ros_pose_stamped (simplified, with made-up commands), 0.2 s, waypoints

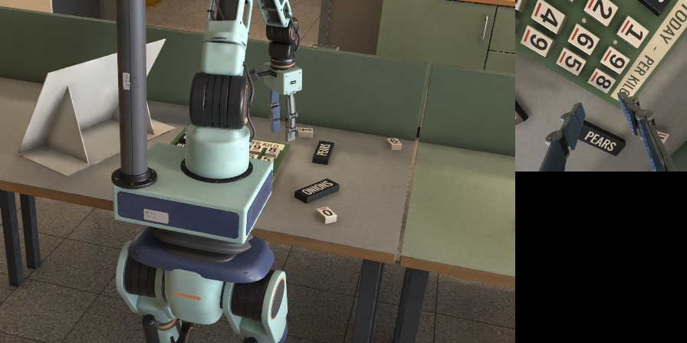R 512 -34 92, 7 -6 -100, 67 74 0, 58. Base. Camera -1236 -390 850, 87 21 -45, 26 -96 6
pose: {position: {x: 0.5117, y: -0.0342, z: 0.0918}, orientation: {x: 0.358, y: 0.932, z: -0.015, w: 0.045}}
gripper: {position: 0.0578}
base: {forward: 0.0000, left: 0.0000, turn_left: 0.000}

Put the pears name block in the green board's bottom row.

pose: {position: {x: 0.5530, y: -0.0998, z: 0.0857}, orientation: {x: 0.108, y: 0.991, z: -0.007, w: 0.078}}
